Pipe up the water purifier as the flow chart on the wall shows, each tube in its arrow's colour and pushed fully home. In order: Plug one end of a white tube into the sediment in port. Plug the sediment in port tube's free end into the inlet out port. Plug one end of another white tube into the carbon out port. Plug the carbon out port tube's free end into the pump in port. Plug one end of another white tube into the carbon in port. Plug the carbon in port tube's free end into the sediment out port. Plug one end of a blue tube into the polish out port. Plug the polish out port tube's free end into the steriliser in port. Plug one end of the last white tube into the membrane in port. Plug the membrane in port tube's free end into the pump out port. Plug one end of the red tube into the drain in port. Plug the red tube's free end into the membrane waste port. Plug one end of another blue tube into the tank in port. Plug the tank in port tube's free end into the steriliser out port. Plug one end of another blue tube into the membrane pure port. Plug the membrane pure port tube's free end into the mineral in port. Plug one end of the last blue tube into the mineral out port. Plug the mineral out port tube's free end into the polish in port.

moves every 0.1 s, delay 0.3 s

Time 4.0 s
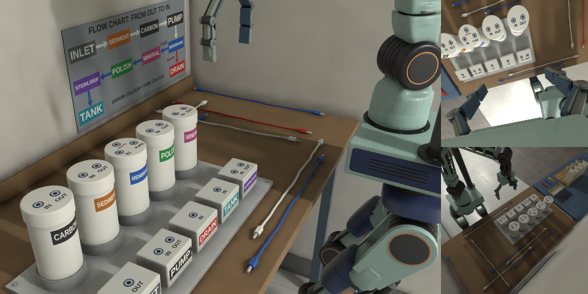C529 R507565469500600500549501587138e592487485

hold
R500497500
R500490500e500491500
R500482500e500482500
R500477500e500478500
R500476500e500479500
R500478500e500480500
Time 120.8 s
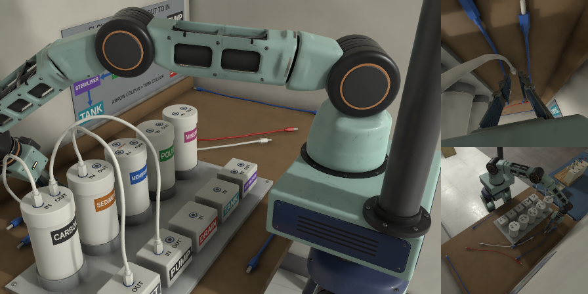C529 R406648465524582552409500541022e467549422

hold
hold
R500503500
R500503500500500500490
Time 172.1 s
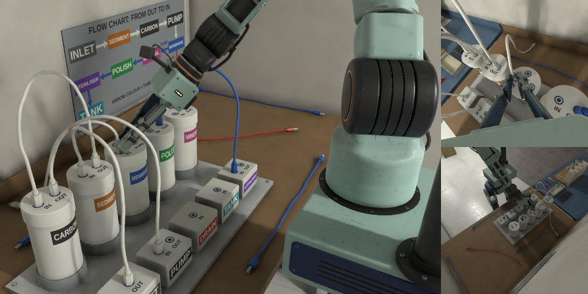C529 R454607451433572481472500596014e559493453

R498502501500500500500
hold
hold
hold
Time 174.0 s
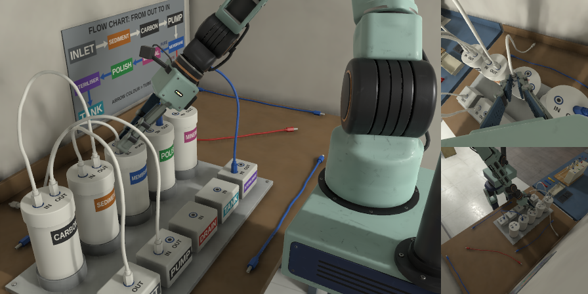C529 R454607451434572481472500596015e559493453

R505492501
R510482504
R511477511500506499500
R507478518500513499500
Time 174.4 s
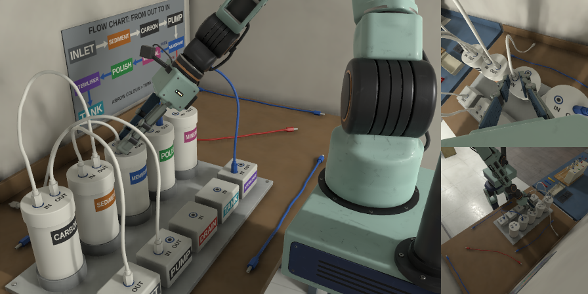C529 R454607451434572481472500596026e559492453

R502481524500522498500
R499482527500529498500
R495484526500533498500
R494488525500534498500
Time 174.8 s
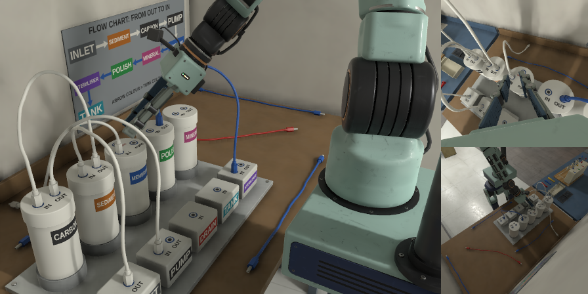C529 R458598455433573487481500598026e562484442

R491491523499533497500
R489493520499531497500e472493483
R487494516499527497500e478501499
R489497515497526495500e480507511
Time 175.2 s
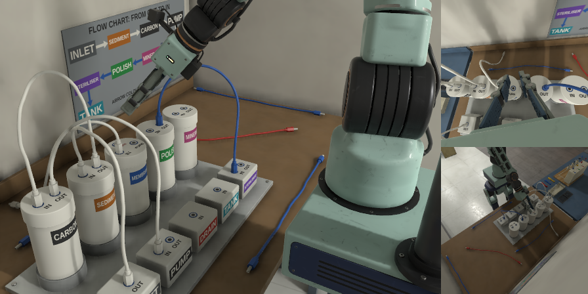C529 R456592466436575518528500596026e561479432

R486499514495526493500
R483501511493528493500
R482502512491530494500
R481504511490531494500
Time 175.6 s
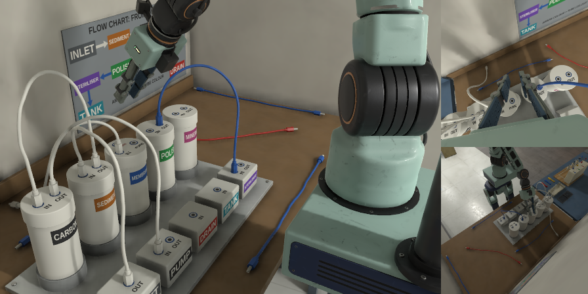C529 R452589473451578539562500579026e550478430

R479506509489531495500
R478507508489530496500
R477507507488531497500
R476509505488531499500
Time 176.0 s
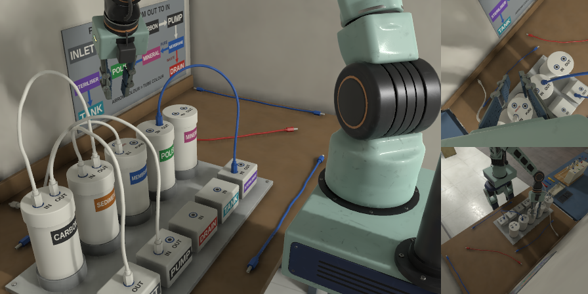C529 R443589479480588543592501540026e535488441

R475511503488531501500
R474512503488531503500
R473513501488530505500
R472514499488531506500
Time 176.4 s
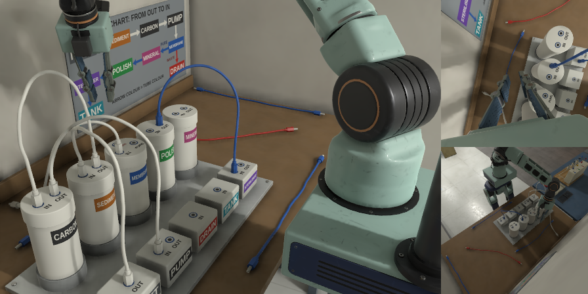C529 R433593481502596529600500495026e516504448

R471516497489532508500
R470518495490532509500
R471519493491531510500
R471520491492531511500
